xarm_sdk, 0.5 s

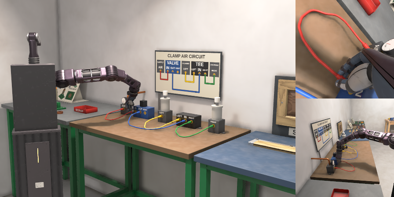R 220 -647 51, -21 -22 -95, 83 48 -29, 7, tips 14 28 105, 20 47 106, 8 49 107, -9 36 47, -18 35 43. Base. Camera -2197 -73 549, 95 -27 -16, -28 -96 0
arm.set_servo_cartesian([219.7, -647.0, 50.5, -163.0, 4.8, 121.8])
arm.set_gripper_position(73)
arm.move_thumb(13.5, 28.5, 105.1)
arm.move_index(19.6, 46.9, 105.6)
arm.move_middle(7.8, 49.1, 106.7)
arm.move_ring(-8.8, 35.7, 46.9)
arm.move_little(-18.2, 34.7, 42.9)
base.move(0.0, 0.0, 0.0)

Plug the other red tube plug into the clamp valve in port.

arm.set_servo_cartesian([219.3, -648.9, 48.5, -161.5, 23.3, 127.9])
arm.set_gripper_position(0)
arm.move_thumb(15.5, 54.7, 94.0)
arm.move_index(17.6, 35.3, 100.7)
arm.move_middle(4.5, 34.3, 99.3)
arm.move_ring(-8.9, 35.9, 46.6)
arm.move_little(-17.9, 34.6, 43.6)
base.move(0.1, -0.2, 0.0)
